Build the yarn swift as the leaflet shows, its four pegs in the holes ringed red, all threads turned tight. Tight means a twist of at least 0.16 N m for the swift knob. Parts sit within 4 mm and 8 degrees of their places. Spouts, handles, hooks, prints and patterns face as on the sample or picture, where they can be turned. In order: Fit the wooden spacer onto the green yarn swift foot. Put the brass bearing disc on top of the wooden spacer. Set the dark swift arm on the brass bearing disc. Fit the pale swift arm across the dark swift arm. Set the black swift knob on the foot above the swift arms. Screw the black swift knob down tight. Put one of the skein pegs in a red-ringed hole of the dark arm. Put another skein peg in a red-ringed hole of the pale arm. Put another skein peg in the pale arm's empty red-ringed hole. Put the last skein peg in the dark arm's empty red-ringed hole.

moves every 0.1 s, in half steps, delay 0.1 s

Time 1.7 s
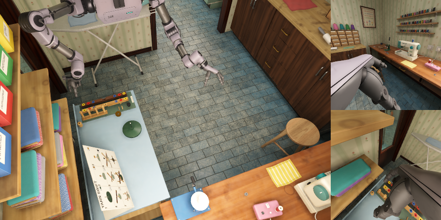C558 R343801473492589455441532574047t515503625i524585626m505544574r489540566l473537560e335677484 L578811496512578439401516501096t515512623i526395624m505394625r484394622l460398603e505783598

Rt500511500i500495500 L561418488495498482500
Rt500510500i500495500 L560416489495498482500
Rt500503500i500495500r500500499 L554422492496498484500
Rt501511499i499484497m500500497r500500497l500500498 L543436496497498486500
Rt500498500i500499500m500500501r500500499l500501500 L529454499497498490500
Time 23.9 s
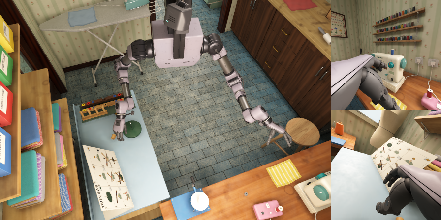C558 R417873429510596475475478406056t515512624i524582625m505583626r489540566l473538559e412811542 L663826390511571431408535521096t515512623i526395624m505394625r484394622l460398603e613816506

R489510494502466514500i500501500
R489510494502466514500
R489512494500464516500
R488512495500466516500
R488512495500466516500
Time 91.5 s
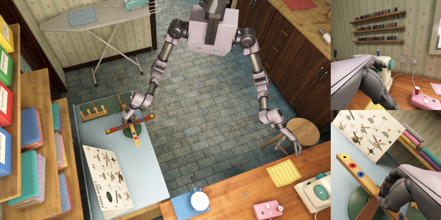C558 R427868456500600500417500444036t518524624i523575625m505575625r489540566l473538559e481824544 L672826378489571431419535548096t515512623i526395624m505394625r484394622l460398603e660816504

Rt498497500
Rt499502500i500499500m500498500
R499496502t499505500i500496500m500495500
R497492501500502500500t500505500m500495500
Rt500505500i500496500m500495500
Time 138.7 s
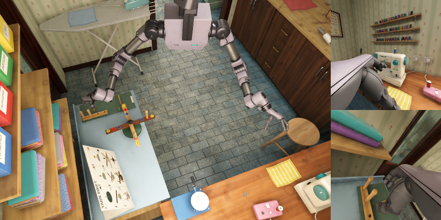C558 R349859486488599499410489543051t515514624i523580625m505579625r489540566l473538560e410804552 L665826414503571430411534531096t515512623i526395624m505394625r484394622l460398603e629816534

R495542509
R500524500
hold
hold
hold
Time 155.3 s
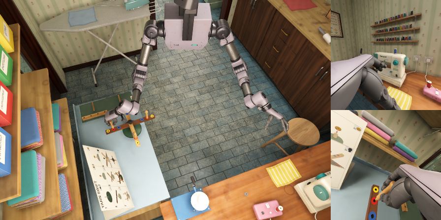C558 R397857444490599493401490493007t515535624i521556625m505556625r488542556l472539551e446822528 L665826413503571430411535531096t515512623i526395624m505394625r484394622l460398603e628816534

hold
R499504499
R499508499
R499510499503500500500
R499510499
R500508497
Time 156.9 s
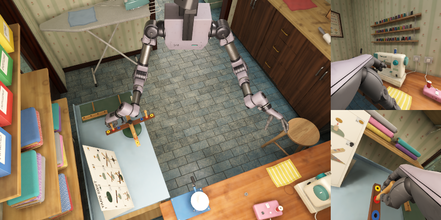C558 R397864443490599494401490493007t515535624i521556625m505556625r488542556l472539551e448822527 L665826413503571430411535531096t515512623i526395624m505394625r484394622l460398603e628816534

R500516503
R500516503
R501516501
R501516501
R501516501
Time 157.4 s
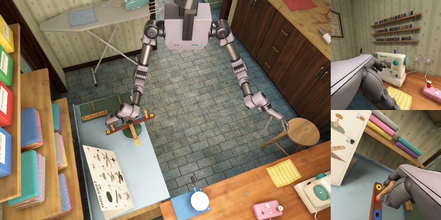C558 R396867443490599494401490493007t515535624i521556625m505556625r488542556l472539551e448823527 L665826413503571430411535531096t515512623i526395624m505394625r484394622l460398603e628816534

R501518501
R503522503
R503500503
hold
hold
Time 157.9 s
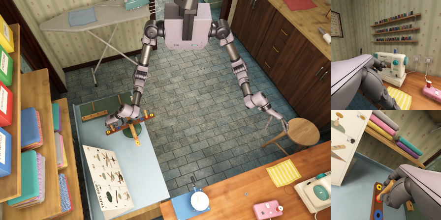C558 R396867443490599494401490493006t515535623i521556625m505556625r488542556l472539551e448822527 L665826413503571430411535531096t515512623i526395624m505394625r484394622l460398603e628816534

R501504501
hold
hold
R503498503
R503492503
R503490503
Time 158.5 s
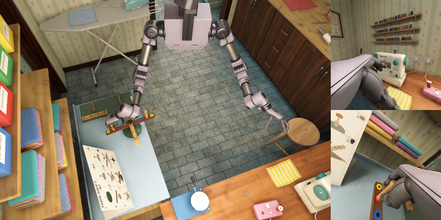C558 R397867443491599494401490493006t515535623i521556625m505556625r488542556l472539551e448823527 L665826413503571430411535531096t515512623i526395624m505394625r484394622l460398603e628816534

R501492501
R500496500
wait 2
Rt501515495i499492497m500492497
R500498500t501500500i500499500m500499500
Rt500499500i500501500m500501500
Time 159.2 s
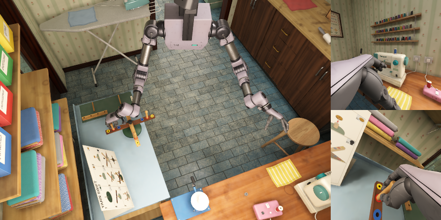C558 R397865444490599495401490493007t515534624i521557625m505557625r488542556l472539551e448823527 L665826413503571430411535531096t515512623i526395624m505394625r484394622l460398603e628816534

R500498500
R500488500t500500499i500501499m500501499
R500472500i500501500m500501500
R499452499t500497500i500505500m500505500r500500501
R500436500t500492500i501509500m500511499r500499505l500499504
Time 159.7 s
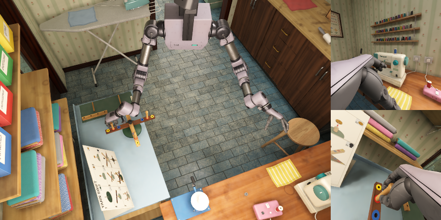C558 R397861444491599494401490493012t515532623i522559625m505559625r488542556l472539551e447822528 L665826413503571430411535531096t515512623i526395624m505394625r484394622l460398603e628816534

R510426509t500489501i501511500m500513500r500497506l501498505
R525424523t500489500i501512500m500512500r500498507l501498505
R540432539t500489501i501512501m500510501r500499505l500499505
R551444548t500489500i501511500m500510500r500500504
R553454548t500489500i501511500m500510500
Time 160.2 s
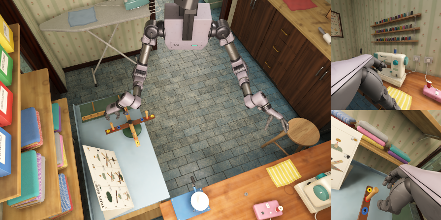C558 R403842450490599494401490493045t515517624i523576626m505576625r489540564l473537558e446823530 L665826413503571430411535531096t515512623i526395624m505394625r484394622l460398603e628816534

R547458543t500489500i501511500m500511500
R537468534m500508500
R524478521
R512492511
hold
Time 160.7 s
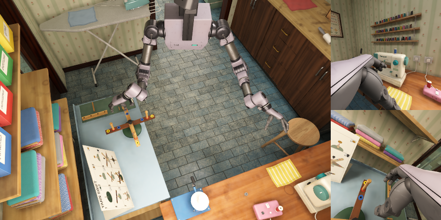C558 R413833459490599494401490493070t515504624i524589626m505589625r489540566l473537559e452826535 L665826413503571430411535531096t515512623i526395624m505394625r484394622l460398603e628816534

R500500500
hold
hold
hold
hold
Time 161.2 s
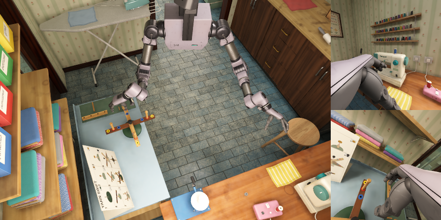C558 R413833459491599495401490493070t515504624i524589626m505589625r489540566l473537559e452826534 L665826413503571430411535531096t515512623i526395624m505394625r484394622l460398603e628816534

hold
hold
hold
hold
hold
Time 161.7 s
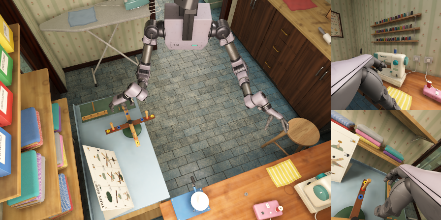C558 R413833459491599495401490493070t515504624i524589626m505589625r489540566l473537559e452826534 L665826413503571430411535531096t515512623i526395624m505394625r484394622l460398603e628816534

done
